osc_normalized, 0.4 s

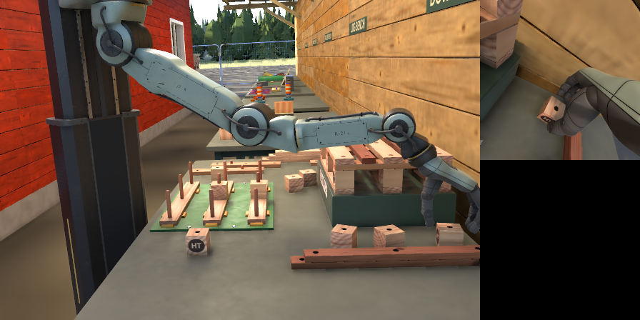R 811 351 66, 0 0 -100, 89 46 0, 68, tips 19 13 149, 27 99 150, 5 99 150, -16 100 146. Base. Camera 1124 -691 459, -67 71 -22, 74 67 -5

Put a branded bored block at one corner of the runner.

[0.003, -0.002, -0.149, 0.000, 0.000, 0.000, 0.17, -0.001, 0.077, 0.002, 0.000, -0.067, 0.000, 0.000, -0.068, 0.000, 0.000, -0.065, 0.000, 0.000, 0.000, 0.000]
